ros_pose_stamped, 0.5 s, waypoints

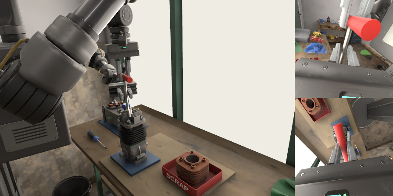R 361 -8 390, 0 0 -100, -100 5 0, 19. L 357 -18 322, -22 -97 0, -97 22 0, 22. Base. Camera 98 -724 565, 41 85 -32, 89 -46 -6
right_pose: {position: {x: 0.3607, y: -0.0085, z: 0.3896}, orientation: {x: -0.688, y: 0.725, z: -0.001, w: 0.000}}
right_gripper: {position: 0.0187}
left_pose: {position: {x: 0.3572, y: -0.0176, z: 0.3224}, orientation: {x: 0.441, y: -0.553, z: 0.439, w: 0.553}}
left_gripper: {position: 0.0216}
base: {forward: 0.0000, left: 0.0000, turn_left: 0.000}

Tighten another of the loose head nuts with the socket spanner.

right_pose: {position: {x: 0.4107, y: 0.0016, z: 0.4038}, orientation: {x: -0.884, y: 0.468, z: 0.000, w: -0.001}}
right_gripper: {position: 0.0004}
left_pose: {position: {x: 0.4071, y: -0.0085, z: 0.3223}, orientation: {x: 0.441, y: -0.553, z: 0.440, w: 0.553}}
base: {forward: 0.0001, left: 0.0000, turn_left: 0.000}
